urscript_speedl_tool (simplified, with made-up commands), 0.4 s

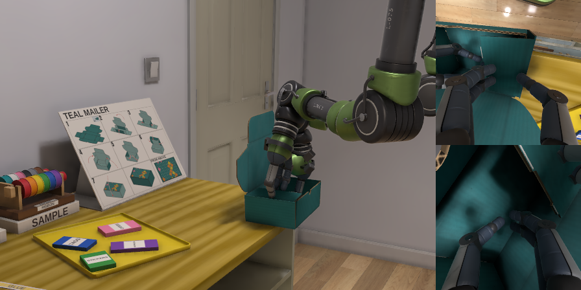R 170 450 1442, -47 85 -25, -81 -53 -27, 8, tips 0 -15 147, 12 10 146, -12 9 146. L 150 384 1342, -6 97 25, -47 19 -86, 34, tips 0 22 143, 12 -29 147, -12 -29 146. Base. Camera 478, 0 20 98, 100 -1 0

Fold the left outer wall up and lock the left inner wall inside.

right: speedl(in_tool([0.000, -0.001, -0.001, 0.00, 0.00, 0.00]), a=5)
right: rq_move(212)
right: set_thumb([0.000, 0.009, -0.001])
right: set_index([0.000, 0.000, 0.000])
right: set_middle([0.000, 0.000, 0.000])
left: speedl(in_tool([0.001, 0.000, -0.001, 0.00, 0.00, 0.00]), a=5)
left: rq_move(133)
left: set_thumb([0.000, 0.006, -0.001])
left: set_index([0.000, 0.003, 0.000])
left: set_middle([0.000, 0.005, 0.001])
set_base([0.000, 0.000, 0.000])
